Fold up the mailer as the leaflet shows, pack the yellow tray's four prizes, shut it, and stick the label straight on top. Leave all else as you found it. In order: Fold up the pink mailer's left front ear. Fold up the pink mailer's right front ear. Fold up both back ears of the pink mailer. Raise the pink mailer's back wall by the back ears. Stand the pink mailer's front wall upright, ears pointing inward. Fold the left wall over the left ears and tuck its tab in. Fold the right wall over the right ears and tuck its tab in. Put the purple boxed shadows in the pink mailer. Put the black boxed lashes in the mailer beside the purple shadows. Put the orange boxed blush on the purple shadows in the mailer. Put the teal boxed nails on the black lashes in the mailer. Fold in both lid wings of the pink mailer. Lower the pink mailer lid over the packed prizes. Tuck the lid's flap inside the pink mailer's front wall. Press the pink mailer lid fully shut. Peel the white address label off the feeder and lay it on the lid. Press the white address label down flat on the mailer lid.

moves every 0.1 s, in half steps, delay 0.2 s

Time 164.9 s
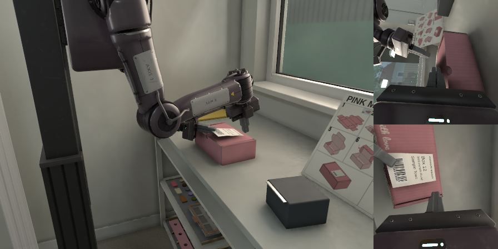C518 R554587494521593530590470531000e482548419 L528591506592510462490599503000e432526569

hold
R495500516 L498498500
R490502534
R488502549 L498498500
R487502557
R487504557
R488508549
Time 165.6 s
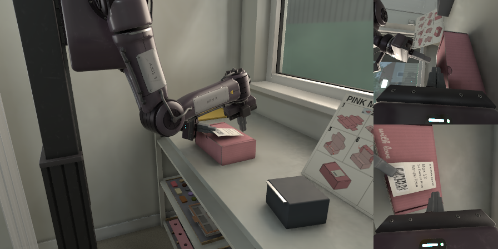C518 R553588501521593530590470531000e485547420 L527591507592510462490599503000e432526569

R490516534
R493526518
R496524506
R498514500
R500508498
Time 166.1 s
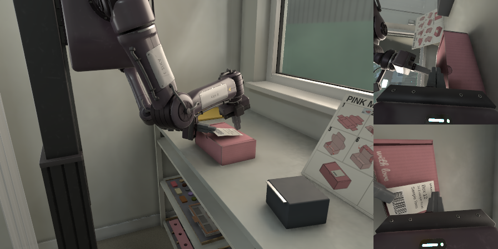C518 R550592513521593530590470531000e491545423 L527591507592510462490599503000e432526570

R500508498
R500506498500502500500
hold
hold
L496498498500500500513
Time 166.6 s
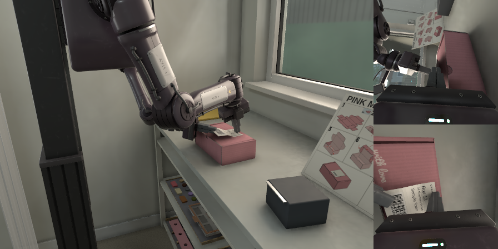C518 R550594513521593530590470530000e492545422 L528591507592510462490599504000e432526569

hold
hold
hold
hold
hold
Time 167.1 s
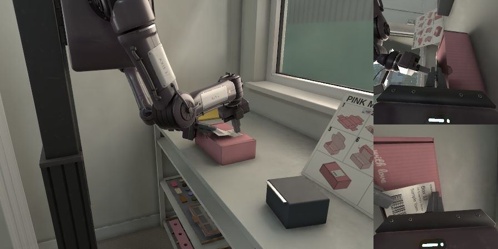C518 R550594513521593530591470530000e492545422 L527591507592511462490599503011e432526570

hold
hold
L494498498
L486498493
L477500489
L467500486
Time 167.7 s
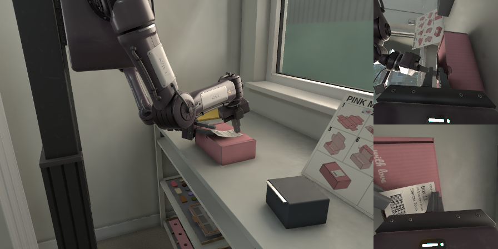C518 R550594513521593530591470530000e492545422 L526591507592510462490599503013e431526570

L463500484
L465502482
L475508487
L490516494
R496504496 L504516500
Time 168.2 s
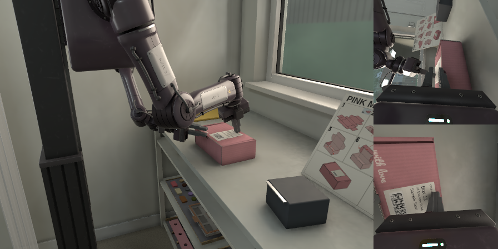C518 R550594513521593530591470530000e492545422 L518591503592511462490599504013e428527570

R490504494 L508508500
R479504489 L504502500
R465504484
R457504480
R455504480
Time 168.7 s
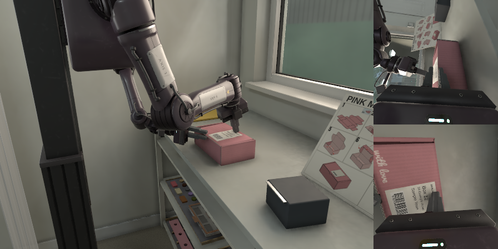C518 R548594512522593530590469530000e491545421 L518594503592510462490599503013e428528568

R453504480
R453504480
R453504480
R453504480
R457504480
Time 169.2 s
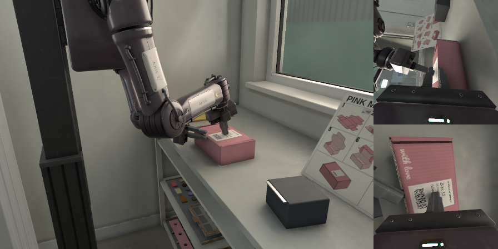C518 R536595508522593530590469530000e485548413 L518594503592511462490599503013e428528568

R461504482
R471504487
hold
hold
hold
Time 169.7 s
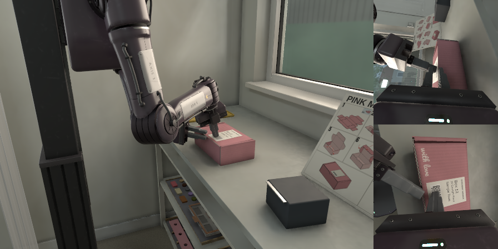C518 R527595504522593530590469530000e481548406 L518594503592511462490599503013e428528568

hold
R498484496500500500530 L498488498502500498517
R500464490500504500500 L496474498
R517448475504516498500 L496460498500500500500
R530446455506528498500 L496452500
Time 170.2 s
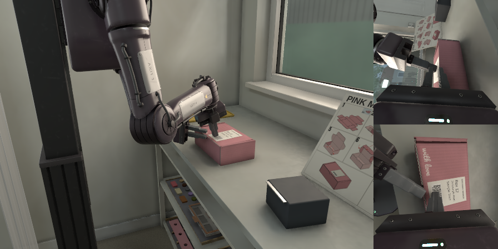C518 R527593503522593530591470530000e480548406 L518592503592510462491599504013e427528568

R539452438506538496500 L500448506e499466530
R543462430506542496500 L504448510
R545470428506544494500 L509448514
R545472428506544494500 L509452516
R539474436506538496500 L509458514
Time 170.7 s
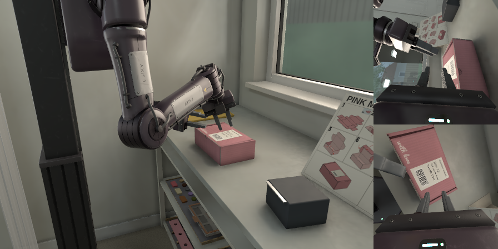C518 R537581489533591526594466499030e475549401 L519579505592511462490599504030e426520575

R531478447506532496500 L507464512
R524484461504526496500 L506472510
R517488471502518498500 L504480508
R509494482 L502490502
R500498494500502500500
